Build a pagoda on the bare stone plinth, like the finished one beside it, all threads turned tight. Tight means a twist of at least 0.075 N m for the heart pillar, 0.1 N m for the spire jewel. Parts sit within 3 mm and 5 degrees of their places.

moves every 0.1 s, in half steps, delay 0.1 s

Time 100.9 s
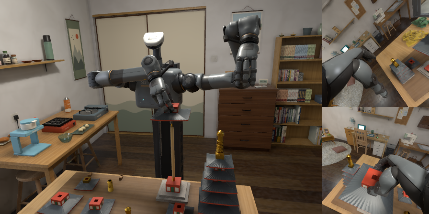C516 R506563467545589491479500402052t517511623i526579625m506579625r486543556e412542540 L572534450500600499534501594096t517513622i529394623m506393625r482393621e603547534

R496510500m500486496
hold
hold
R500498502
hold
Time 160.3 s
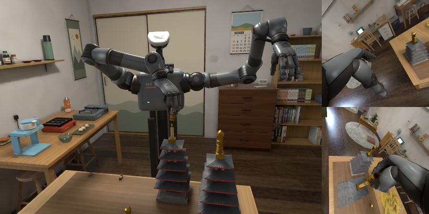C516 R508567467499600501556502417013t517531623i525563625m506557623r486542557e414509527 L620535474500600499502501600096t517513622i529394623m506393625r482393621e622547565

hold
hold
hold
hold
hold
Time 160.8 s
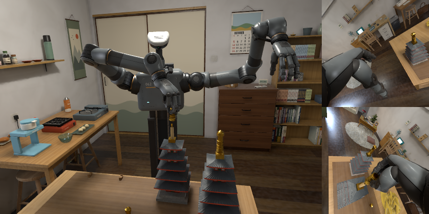C516 R508568467499600501556501417013t517531623i525563625m506557623r486542557e413509527 L619534474500600499502501600096t517513622i529394623m506393625r482393621e622547565

Rt504517495r500501500
R500500500500500498500
R498502500502500492500
R496504500507500484500
R494504500507500480500
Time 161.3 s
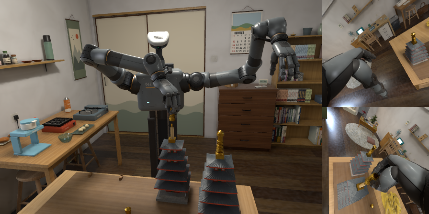C516 R507568467502600502556500417013t517531623i525563625m506556623r486543557e412510527 L619534474500600499502501600096t517513622i529394623m506393625r482393621e622547565

R492506498507500480500
R492506498507500480500
R494504500507500482500
Rt504516495m500498499
hold
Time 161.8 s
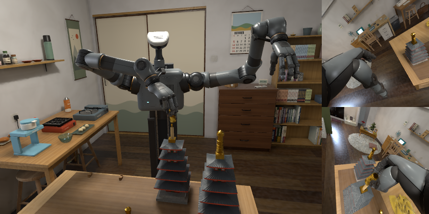C516 R506569466519598508555496417013t517531623i525563625m506556623r486543557e405515528 L619534474500600499502501600096t517513622i529394623m506393625r482393621e622547565

hold
hold
R500500500
hold
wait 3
R500500502
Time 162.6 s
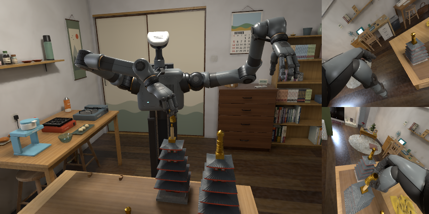C516 R506569466520598508555496417013t517531623i525563625m506557623r486543557e405515528 L619534474500600499502501600096t517513622i529394623m506393625r482393621e622547565

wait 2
R500500500
hold
R500502500
R500514500500500502500
R502528500500500506500e510498492
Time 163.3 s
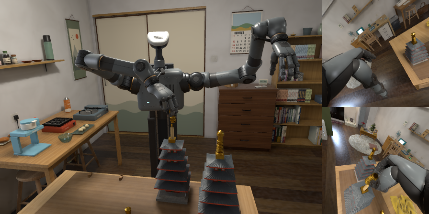C516 R506570467520598508555496417013t517531623i525563625m506557623r486543557e405515528 L619534474500600499502501600096t517513622i529394623m506393625r482393621e622547565

R502538498e510500492
R498544500
R496536498t503518494i499483494m500497498
R496522496t502519494m500497499
Rm500497499
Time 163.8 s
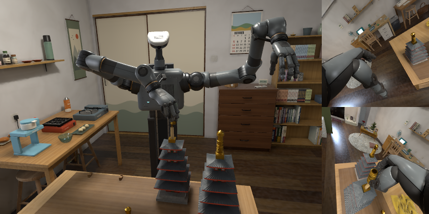C516 R507576467518598507555496417011t519531623i525563625m506553621r486543557e406516527 L619534475500600499502501600096t517513622i529394623m506393625r482393621e622547565

Rt503521493i498481493m500497499
Rt504519494i499483494m500499500
Rt504517495i499484495m500501501
R500498502t504514496i499485495m500502501
Rt504511497i499486495m500503501
